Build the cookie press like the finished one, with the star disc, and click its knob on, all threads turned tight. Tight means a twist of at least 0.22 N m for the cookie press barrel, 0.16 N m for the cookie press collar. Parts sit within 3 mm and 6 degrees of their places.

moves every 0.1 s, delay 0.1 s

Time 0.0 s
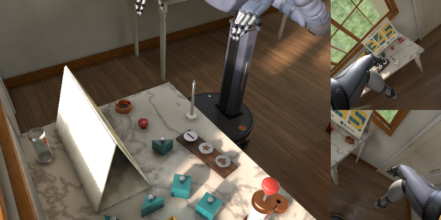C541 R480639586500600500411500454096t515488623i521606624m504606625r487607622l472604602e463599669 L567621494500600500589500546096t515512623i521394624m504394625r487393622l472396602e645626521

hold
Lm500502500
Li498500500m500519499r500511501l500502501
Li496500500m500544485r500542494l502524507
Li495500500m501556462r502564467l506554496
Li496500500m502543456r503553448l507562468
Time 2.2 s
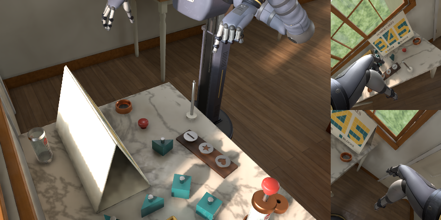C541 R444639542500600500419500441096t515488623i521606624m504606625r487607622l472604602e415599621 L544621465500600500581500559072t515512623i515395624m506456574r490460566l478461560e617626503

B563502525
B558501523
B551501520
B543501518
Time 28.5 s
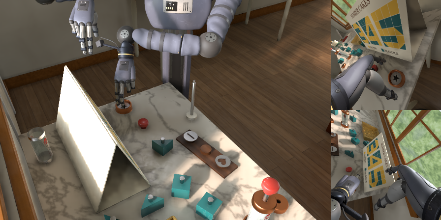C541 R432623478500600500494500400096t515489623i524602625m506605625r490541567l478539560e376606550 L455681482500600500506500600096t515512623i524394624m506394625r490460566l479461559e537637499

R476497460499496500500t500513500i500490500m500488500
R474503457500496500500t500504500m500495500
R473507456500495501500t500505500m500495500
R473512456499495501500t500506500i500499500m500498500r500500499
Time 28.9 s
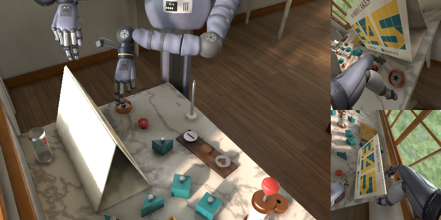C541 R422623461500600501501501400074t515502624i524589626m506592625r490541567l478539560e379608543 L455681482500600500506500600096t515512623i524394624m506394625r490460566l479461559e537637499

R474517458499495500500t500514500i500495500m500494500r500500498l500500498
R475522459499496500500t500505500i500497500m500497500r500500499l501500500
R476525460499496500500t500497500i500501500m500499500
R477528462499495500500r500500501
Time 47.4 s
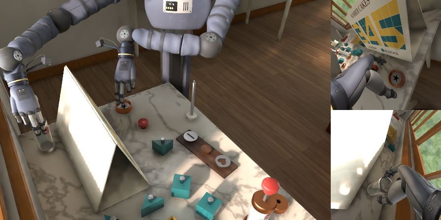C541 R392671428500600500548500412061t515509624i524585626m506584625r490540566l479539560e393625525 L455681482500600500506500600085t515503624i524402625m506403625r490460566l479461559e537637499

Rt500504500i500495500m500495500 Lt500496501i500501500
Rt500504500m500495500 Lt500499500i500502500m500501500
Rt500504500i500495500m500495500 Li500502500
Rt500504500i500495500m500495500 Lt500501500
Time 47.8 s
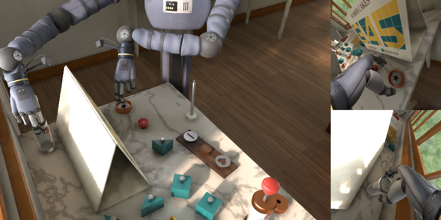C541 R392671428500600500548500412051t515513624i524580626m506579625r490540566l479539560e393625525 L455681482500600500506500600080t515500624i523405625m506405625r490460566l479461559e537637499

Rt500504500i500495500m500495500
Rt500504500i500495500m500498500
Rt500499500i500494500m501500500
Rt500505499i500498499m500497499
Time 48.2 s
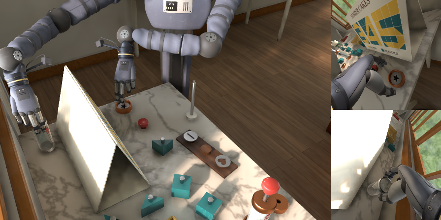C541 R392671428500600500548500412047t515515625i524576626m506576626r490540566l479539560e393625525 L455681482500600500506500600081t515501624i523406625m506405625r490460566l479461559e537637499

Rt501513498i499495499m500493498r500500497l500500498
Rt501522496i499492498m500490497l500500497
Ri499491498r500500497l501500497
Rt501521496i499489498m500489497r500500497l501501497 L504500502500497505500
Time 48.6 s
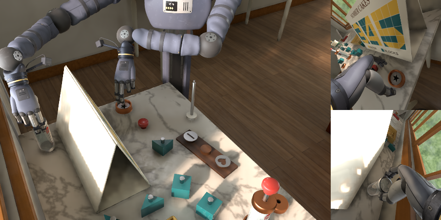C541 R392671428500600500548500412044t515517624i524575625m506575625r490540563l479539557e393625525 L455681482500600500506500600081t515501624i523406625m506405625r490460566l479461559e537637499

R501498500r500500497 L508501504499493512500
R501496500l500500498e498494499 L513503507498489519500
R501493500r500500497l500500498e498494499 L516505510497486524500
R500488500 L516508510495484527500
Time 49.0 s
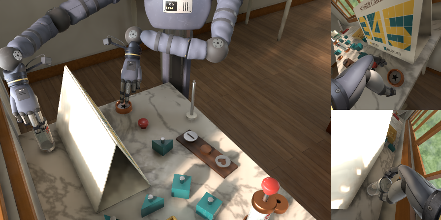C541 R392670428500600500548500412044t515517624i524575625m506575625r490540560l479539554e392624525 L458682484475597495491502600081t515501624i523406625m506405625r490460566l479461559e548645500

R501483501t502521496r500501497l500501498 L513512510493483528500
R503472504 L506516507491483528500
R507460507 L500518503490483527500e511529522
R510452509r500501498l500501499 L494519498491486521500
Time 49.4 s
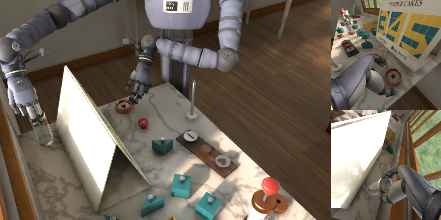C541 R394659429500600499548500412044t515517624i524575625m506575625r490541558l479540552e390620527 L460687486442578474465505593081t515501624i523406625m506405625r490460566l479461559e557660508

R512448510 L489521495493490514500
R512447511 L488519494496495508500e491517518
R512447511r499501499l500501499 L491515495e494514515
R513447511501497499500 L496508497e496507509
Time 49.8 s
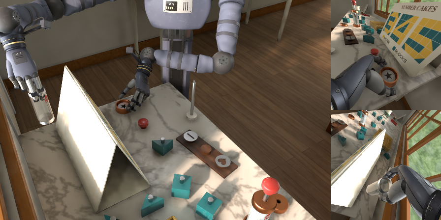C541 R399636434499600499548500412044t515517624i524575625m506575625r490542556l478541551e387613529 L455695483435567464456505589081t515501624i523406625m506405625r490460566l479461559e555667515

R513447511501494500500 L499502499
R513448511500487500500
R514450511500479500500
R515455512500472500500
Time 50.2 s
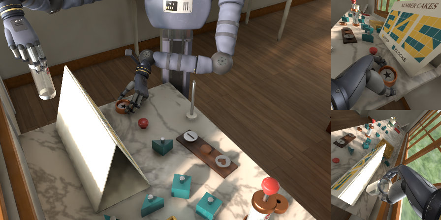C541 R404614438500600499563500422044t515517624i524575625m506575625r489542556l478542551e390603524 L455695483435567464456505589081t515501624i523406625m506405625r490460566l479461559e554667516

R517461515500468500500e519472481
R520469518501467500500e519475485
R523475520501467500500e519481486
R525482522500467500500e515488488
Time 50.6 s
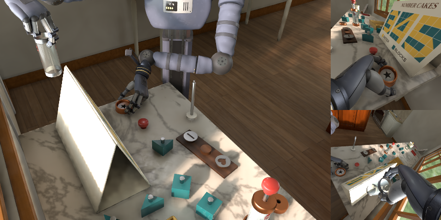C541 R412600446500600500592500461044t515517624i524575625m506575625r489542556l478542551e398593517 L455695483435567464456505589081t515501624i523406625m506405625r490460566l479461559e554667516

R527488523500466500500e510490494
R528494525501466500500e504485500
R529498526501467500500e498479508
R528503526501468500500e497478510
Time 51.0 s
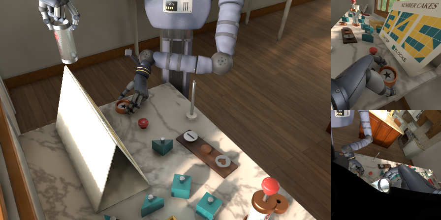C541 R424597456499600499599501510044t515517624i524575625m506575625r489542556l478542551e400587517 L455696483435567464456505589081t515501624i523406625m506405625r490460566l479461559e554667516

R528507525501467500500e500478509
R527512524501467500500e502481506
R526518522501467499500e503484504
R523524520501467499500e505487502
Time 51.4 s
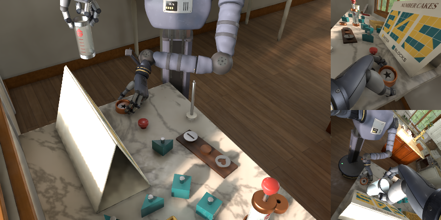C541 R436601466499600499583501556044t515517624i524575625m506575625r489542556l478542551e401578520 L455695483435567464456505589081t515501624i523406625m506405625r490460566l479461559e554667516

R520529517500467500500e507490499
R516532514500467500500e509493496
R513533511501467500500e511495493
R511535510501467500500t503521496r500501500e511499491
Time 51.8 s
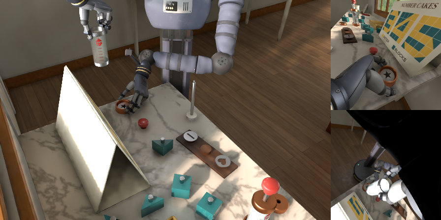C541 R443615472500600500546501589044t515517624i524575625m506575625r489542556l478542551e404575519 L455695483435567464456505589081t515501624i523406625m506405625r490460566l479461559e554667516

R510536508500467500500e510503490
R509536508500467500500e509507490
R509535508500467500500e508510489
R509535508500467500500e507511490 L500500500
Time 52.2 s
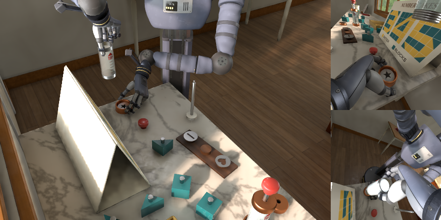C541 R447630476499600500499500600044t516516624i524575625m506574625r490543556l478542551e408578514 L455695483435567464456505589081t515501624i523406625m506405625r490460566l479461559e554667516

R509535508500467500500e507511490
R509536508500467500500e507512491
R509535508500467500500e508511491
R509534508500468500500e507511492
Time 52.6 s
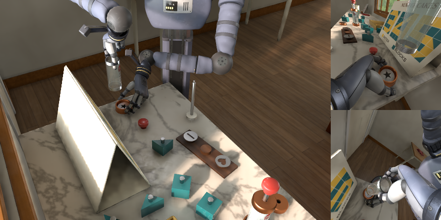C541 R451646479500600499451500587044t516516624i524575625m506574625r490543556l478542551e411583510 L455696483435567464456505589081t515501624i523406625m506405625r490460566l479461559e554667516

R509532508500469500500e507510492
R507528507500473500500e507509493
R505522505500479500500
R503513503500488500500
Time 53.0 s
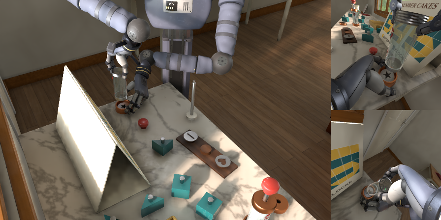C541 R454658482500600500421500561044t516516624i524575625m506574625r490543556l478542551e413587508 L455696483435567464456505589081t515501624i523406625m506405625r490460566l479461559e554667516

hold
hold
R500499500500500500500
Rt500521496m500490498
Lt500499500i500502500m500502500
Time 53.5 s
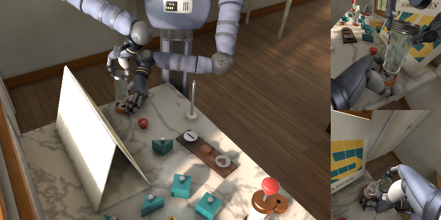C541 R454660482500600500418500558044t516516624i524575625m506574625r490543556l478542551e414587507 L455695483435567464456505589081t515501624i523406625m506405625r490460566l479461559e554667516

Lt500495500i500506500m500506500
hold
Lt500495500i500506500m500506500
Lt500496500i500506500m500505500
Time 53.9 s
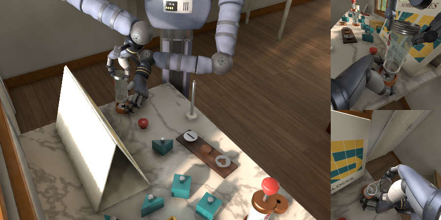C541 R454660482500600500418500558044t515516624i524575625m506575625r490543556l478542551e414587507 L455696483435567464456505589071t515497624i523411625m506410625r490460566l479461559e554667516

Lt500496500i500501500m500505500
Lt500496500i500499500m500505500
Lt500496500m500505500
Lt500496500m500500501
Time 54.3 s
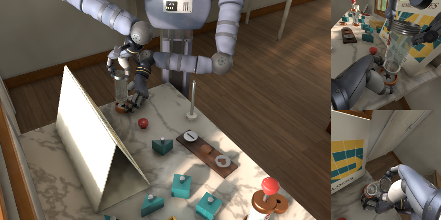C541 R454660482500600500418500558044t515516624i524575625m506575625r490543556l478542551e414587507 L455696483435567464456505589064t515493624i523412625m506416625r490460566l479461559e554667516

Lt500492500i500505500m500503500
Lt501481499i500511500m500508499r500500497l500499498
Lt502472496i499516499m500515497l501500497
Lt502472495l501499497
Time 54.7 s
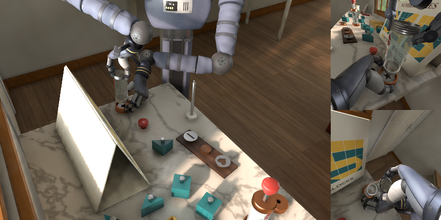C541 R454660482500600500418500558044t515516624i524575625m506575625r490543556l478542551e414587507 L455696483435567464456505589059t515490625i524415625m506416625r491460563l479461558e554667516

Lt502471495i499515499m500517497r500500497l501499498
Lt502471495l500500498
Lr499500497l500500498
Lm500516496r499500497l500500498
hold
Rt503521496i498490499m500490497 Lr500499497l500499498
hold
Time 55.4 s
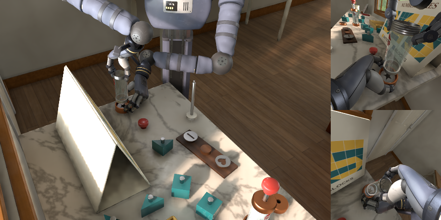C541 R454660482500600500418500558044t515516624i524575625m506575625r490543556l478542551e414587507 L455696483435567464456505589059t516490625i524416625m506417625r490460559l479460554e554667516

R501504501
R501511502 Lr500499499l500499499
R500513502
R500510501
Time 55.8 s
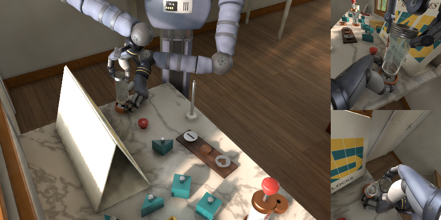C541 R454663482500600500418500558044t516516624i524575626m506574625r490543556l478542551e414589507 L455696483435567464456505589059t516490625i524416625m506417625r490458557l478459552e554667516

R500507500 Lr500499499
R499506500t500521496
hold
hold
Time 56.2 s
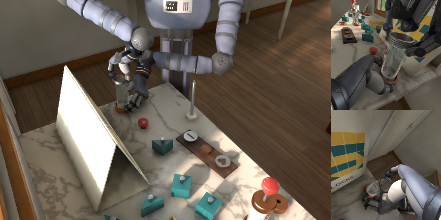C541 R454666482500600500418500558044t516516624i524575626m506575625r490543556l478542551e414591506 L455696483435567464456505589058t516490625i524416625m506417625r490458556l478458551e554667516

hold
hold
hold
R500500500500523500500e499503500
R500500500500545500500
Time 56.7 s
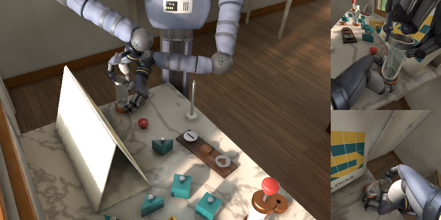C541 R454666483500600500420500561044t515516624i524575626m506575625r490543556l478542551e414591506 L455696483435567464456505589058t516490625i524416625m506417625r490457556l478458551e554667516

R500500500500554500500t501519496m500491497e487509506
R499500500500555499500e483507509
R500499500499555499500t502519497i499491498
R500499500499555500500t502518497e474504518
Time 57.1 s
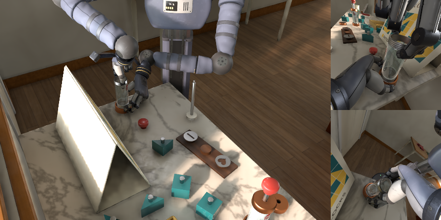C541 R454666482500600500488500599044t515517624i524575626m506575625r490543556l478542551e407595510 L455696483435567464456505590058t516490625i524416626m506417625r490457556l478458551e554667516

R500500500500555500500
R499499500500555499500e468503527
R499499500500555499500
R499499501500555500500e467498537
